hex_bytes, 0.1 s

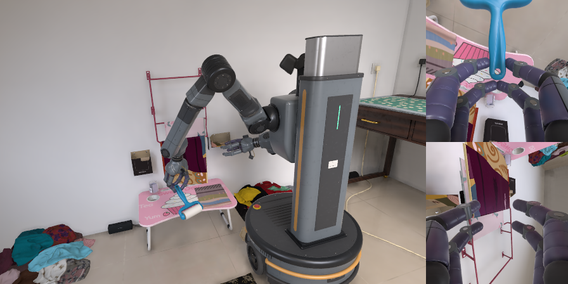R 55 507 1375, -90 27 34, -37 -4 -93, 56, tips 22 -38 175, 22 37 176, -22 37 176, -22 -37 176. L -229 623 1142, -15 97 19, -78 0 -63, 23, tips 22 21 176, 22 -21 176, -22 -7 171, -22 7 171. Camera 1102, -2 32 95, 100 5 0

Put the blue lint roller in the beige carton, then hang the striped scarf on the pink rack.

800800800800800800A268008008008008008008008008008008008007F67C381180180A7F0F33800800800800800800800800800800800800
